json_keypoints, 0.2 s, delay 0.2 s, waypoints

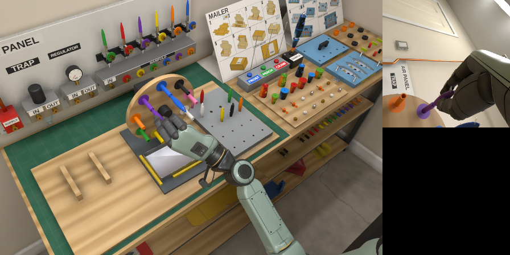R 329 -577 1060, 25 -97 4, 68 21 71, 0, tips 20 45 148, 23 70 150, 8 54 75, -14 52 67. Base. Camera 517 27 1732, -28 -61 -74, -92 39 3
{"arm": {"points": [298.8, -460.5, 1054.9, 322.1, -578.6, 1052.8, 335.6, -574.5, 1066.9], "thumb": [19.8, 44.7, 148.5], "index": [22.8, 70.1, 150.3], "middle": [8.4, 54.3, 75.4], "ring": [-14.1, 51.8, 67.0]}, "base": [0.0, 0.0, 0.000]}

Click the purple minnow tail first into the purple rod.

{"arm": {"points": [294.5, -449.2, 1056.1, 318.7, -567.1, 1052.4, 332.3, -563.1, 1066.8], "thumb": [19.8, 43.5, 148.5], "index": [22.7, 71.3, 150.3], "middle": [8.4, 54.3, 75.3], "ring": [-14.1, 51.8, 66.9]}, "base": [-0.3, 0.0, 0.001]}
